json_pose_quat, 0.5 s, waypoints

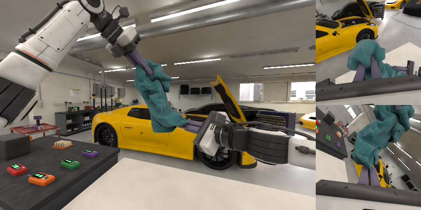R 594 120 479, 59 81 -3, 60 -41 69, 4. L 565 258 697, 80 -26 -54, -30 -95 0, 15. Base. Head 23 3. Camera 154 36 580, 92 39 -5, 39 -92 0
{"right": {"position": [0.594, 0.120, 0.479], "rotation": [0.063, -0.470, -0.540, -0.695], "gripper": 0.004}, "left": {"position": [0.565, 0.258, 0.697], "rotation": [0.074, 0.868, -0.133, 0.473], "gripper": 0.015}, "base": [0.000, 0.000, 0.000], "head": [0.400, 0.052]}

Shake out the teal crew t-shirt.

{"right": {"position": [0.589, 0.096, 0.528], "rotation": [-0.075, -0.378, -0.606, -0.696], "gripper": 0.001}, "left": {"position": [0.567, 0.278, 0.683], "rotation": [0.079, 0.870, -0.144, 0.465], "gripper": 0.008}, "head": [0.399, 0.053]}
